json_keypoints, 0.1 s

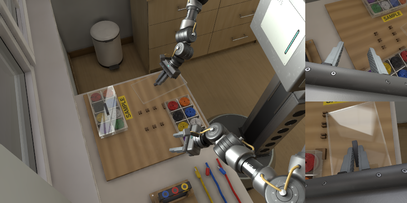R 510 -202 788, 62 23 -75, 35 -93 1, 11. L 519 200 897, 64 -30 -71, -42 -91 0, 56. Base. Camera 676 609 1852, -9 -54 -83, -99 16 0
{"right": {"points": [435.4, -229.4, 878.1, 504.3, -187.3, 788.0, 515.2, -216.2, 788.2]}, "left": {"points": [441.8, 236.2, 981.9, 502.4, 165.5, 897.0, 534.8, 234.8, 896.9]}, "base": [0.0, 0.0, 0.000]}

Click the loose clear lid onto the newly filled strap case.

{"right": {"points": [431.6, -217.1, 895.8, 493.2, -165.4, 805.8, 506.2, -187.0, 805.9]}, "left": {"points": [441.7, 236.4, 981.5, 502.3, 165.7, 896.7, 534.7, 235.0, 896.6]}, "base": [0.1, 0.0, 0.000]}
